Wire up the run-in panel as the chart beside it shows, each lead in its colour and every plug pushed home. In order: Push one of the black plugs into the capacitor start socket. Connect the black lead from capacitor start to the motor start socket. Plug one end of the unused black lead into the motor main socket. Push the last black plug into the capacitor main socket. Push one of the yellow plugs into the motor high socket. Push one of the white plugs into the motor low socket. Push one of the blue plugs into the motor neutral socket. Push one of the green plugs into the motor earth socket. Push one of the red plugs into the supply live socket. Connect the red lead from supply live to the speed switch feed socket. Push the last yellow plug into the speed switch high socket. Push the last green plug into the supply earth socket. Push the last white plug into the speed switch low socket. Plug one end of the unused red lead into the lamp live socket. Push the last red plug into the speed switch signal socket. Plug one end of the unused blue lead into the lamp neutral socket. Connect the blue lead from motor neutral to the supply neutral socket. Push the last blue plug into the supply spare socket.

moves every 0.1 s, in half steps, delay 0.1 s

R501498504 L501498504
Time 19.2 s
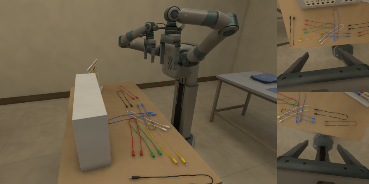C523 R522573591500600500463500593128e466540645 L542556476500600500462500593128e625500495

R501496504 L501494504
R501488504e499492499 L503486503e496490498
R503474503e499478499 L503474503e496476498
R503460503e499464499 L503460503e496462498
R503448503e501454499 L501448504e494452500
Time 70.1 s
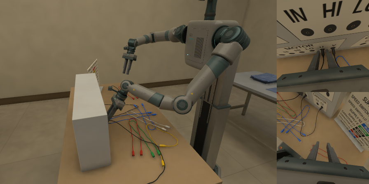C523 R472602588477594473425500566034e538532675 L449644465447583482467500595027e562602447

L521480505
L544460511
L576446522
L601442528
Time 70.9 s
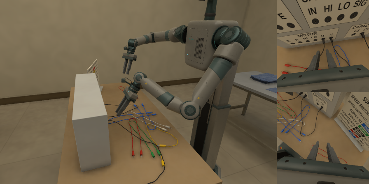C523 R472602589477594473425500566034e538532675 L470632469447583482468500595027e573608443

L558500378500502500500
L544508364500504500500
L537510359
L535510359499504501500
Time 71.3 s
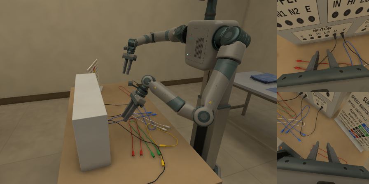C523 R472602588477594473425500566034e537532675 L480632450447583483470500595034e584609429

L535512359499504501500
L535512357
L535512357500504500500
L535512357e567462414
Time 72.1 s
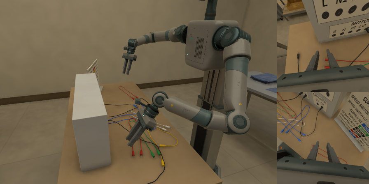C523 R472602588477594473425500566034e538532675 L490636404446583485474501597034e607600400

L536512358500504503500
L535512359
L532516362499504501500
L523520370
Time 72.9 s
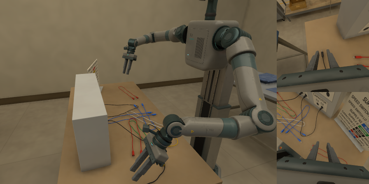C523 R472602588477594473425500566034e538532675 L496644366444582487477500597034e618588386

hold
hold
hold
hold
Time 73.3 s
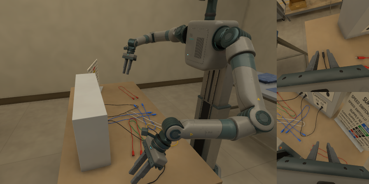C523 R472602588477594473425500566034e538532675 L495645365444582487477500597034e617588387

L501518499500500500496
L500538497500498500500
L500558497
L500564497
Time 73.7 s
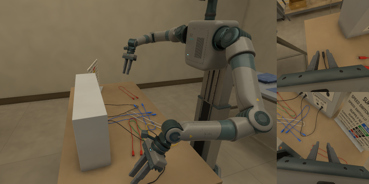C523 R472602588477594473425500566034e538532675 L495649365444582487477500597030e617589387

L503558497
L503546500
L503528500
hold
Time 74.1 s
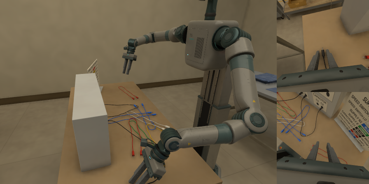C523 R472602588477594473425500566034e538532675 L495658364444582487477500597030e615592390

hold
L503500500500500500470
hold
hold
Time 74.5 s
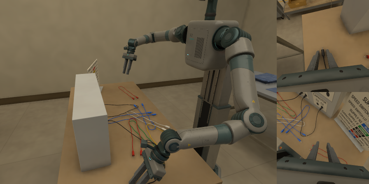C523 R472602588477594473425500566034e538532675 L495659364444582486477500597016e615593391

hold
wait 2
L500472500
L501442501
L508402509501498501500
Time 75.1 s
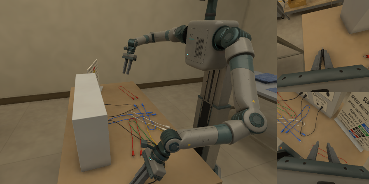C523 R472602588477594473425500566034e538532675 L495658365445582487477500597012e615593391

L521380519
L536370532500496500500
L546368542500496500500
L552372552500496500500
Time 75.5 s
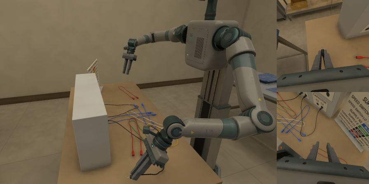C523 R472602588477594473425500566034e538532675 L497641367444582486475500597012e620588386

L555372555500496500500
L557374557501494499500
L557374557
L557376559501494499500
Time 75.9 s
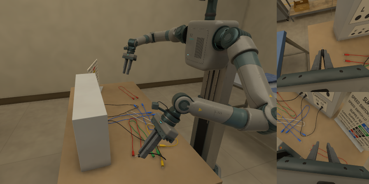C523 R472602588477594473425500566034e538532675 L506620375444582484472500596012e626582381

L552378566
L543388580500496500500
L529400597500496500500
L511424616
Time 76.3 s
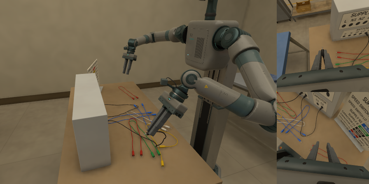C523 R472602588477594473425500566034e538532675 L514601386445582482470500595012e627576377

L494444630501498499500
L478468640e375528536
L467482642e368506529
L462490643e366484522
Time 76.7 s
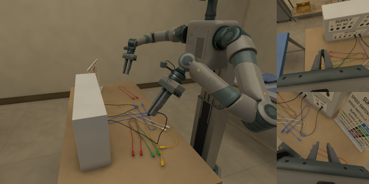C523 R472602588477594474425500566034e537532675 L514591406446582481468500595012e613579380

L461494642e365468521
L461496642e362460526
L463500641e361454533
L460506640e360450542
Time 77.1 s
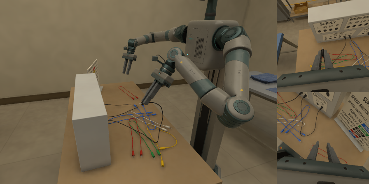C523 R472602588477594474425500566034e537532675 L507590429446582481468500595012e590576384

L457512638e363446550
L453522633e368444559
L449532629e377444565
L446546623e392458572
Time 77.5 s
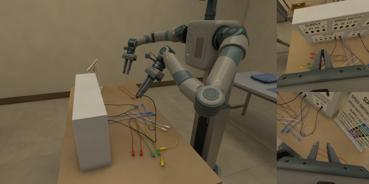C523 R472602588477594474425500566034e538532675 L499592452446582481467500595012e567568392

L443556617e409486584
L441564612501502499500
L439568610
L436570610
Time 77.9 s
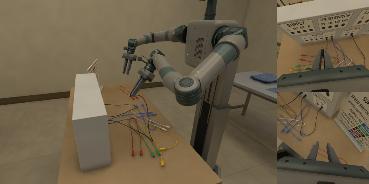C523 R472602588477594473425500566034e538532675 L489601471446582481468501595012e551564405

L436572610503500500500e455536606
L438572609
L436572607503500500500
L436572607
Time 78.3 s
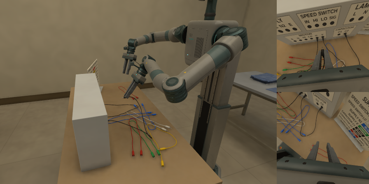C523 R472602588477594474425500566034e538532675 L479613489447583481467501595012e543569423

L436572607501502499500e472524615
L434574602
L428576593
L419578566503502500500
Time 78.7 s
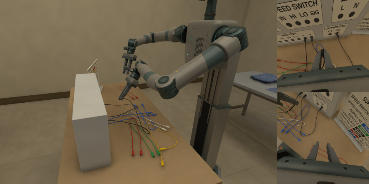C523 R472602588477594474425500566034e537532675 L466626509448583481467501595012e537574447

L411580537
L405574505
L406564482
L414544474
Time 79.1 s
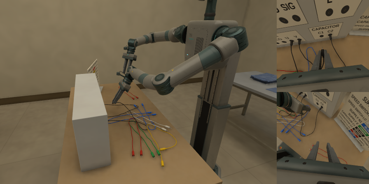C523 R472602589477594473425500566034e537532675 L453638515448583481468501595012e536575457

L431526474
L457510481501500501500
hold
hold
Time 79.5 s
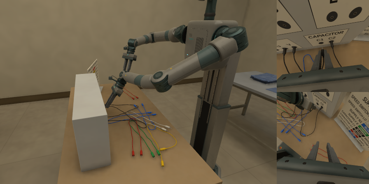C523 R472602588477594473425500566034e537532675 L441644512448583482468500595012e534574463

hold
hold
hold
L501498499
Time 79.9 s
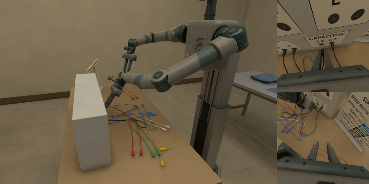C523 R472602588477594473425500566034e537532675 L440644511448583482468500595012e534574463

hold
L499498496
L496498493
L490498493
L487498493
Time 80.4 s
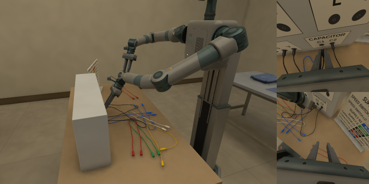C523 R472602588477594473425500566034e537532675 L439644511448583482468500595012e534574463

L487498493
L487498493
hold
hold
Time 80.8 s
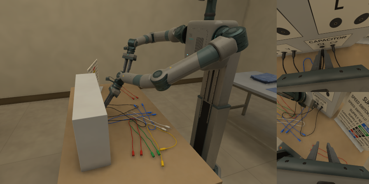C523 R472602588477594473425500566034e537532675 L436644510448584482468500595012e533572465

hold
hold
hold
hold
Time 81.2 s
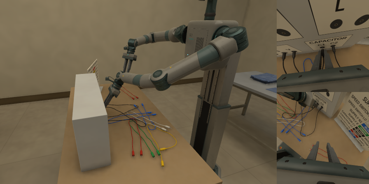C523 R472602588477594473425500566034e537532675 L436644509448583482468500595012e533572465

L494498497
L486498494
L480498491
L479498492
L482498492
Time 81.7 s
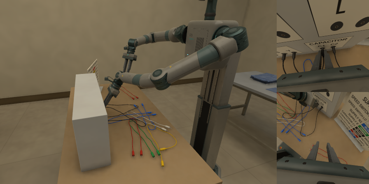C523 R472602588477594473425500566034e537532675 L435644509448584482468500595012e533572466

L486498494
L497498497
L506498500
hold
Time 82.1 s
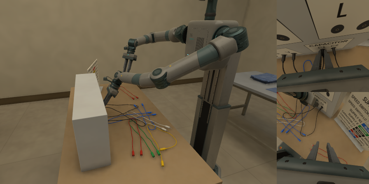C523 R472602588477594473425500566034e537532675 L434644509449584482468500595012e533571467

hold
hold
L506498500
hold
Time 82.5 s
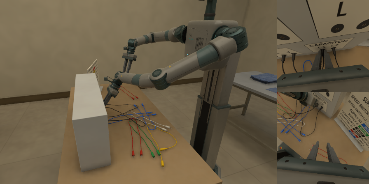C523 R472602588477594473425500566034e537532675 L434644509448583482468500595012e533572466

hold
L506498500501500499514
hold
hold
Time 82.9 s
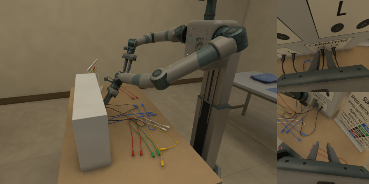C523 R472602588477594473425500566034e537532675 L434644509448583482468500595026e533572466

L503496497500500500500
L514486500
L531470506e499496479
L559454518e502500462
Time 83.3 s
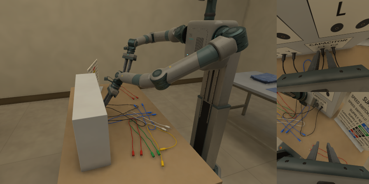C523 R472602589477594473425500566034e538532675 L435643509448584482468500595026e533572466

L590442528e507506455
L614440527e513514449
L628444519e518520447
L632456493e524524436
